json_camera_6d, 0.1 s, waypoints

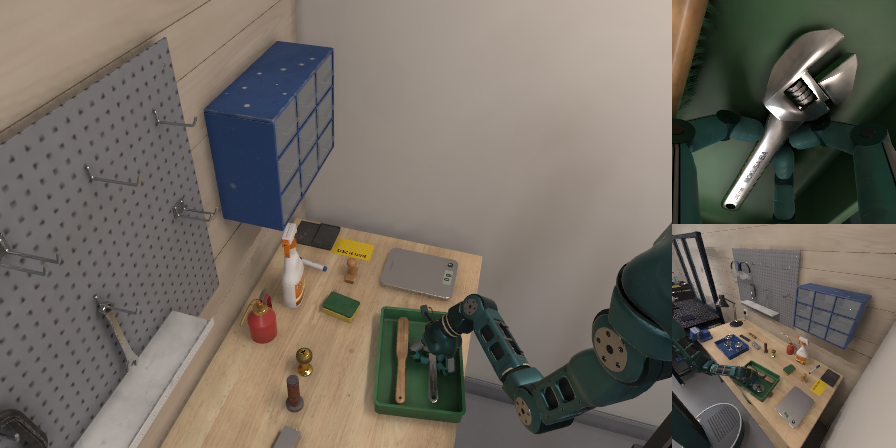R 266 370 1366, 0 76 65, 99 8 -10, 21, tips 0 -30 137, 13 7 137, -11 6 137. Camera 1170, 0 -76 -65
{"arm": {"position": [0.266, 0.370, 1.366], "rotation": [0.134, -0.644, 0.753, 0.991, 0.084, -0.105], "gripper": 0.021, "thumb": [0.000, -0.030, 0.137], "index": [0.013, 0.007, 0.137], "middle": [-0.011, 0.006, 0.137]}}

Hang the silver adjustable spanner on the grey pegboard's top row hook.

{"arm": {"position": [0.265, 0.372, 1.367], "rotation": [0.123, -0.641, 0.758, 0.992, 0.078, -0.095], "gripper": 0.016, "thumb": [0.000, -0.033, 0.138], "index": [0.008, 0.004, 0.136], "middle": [-0.007, 0.004, 0.137]}}
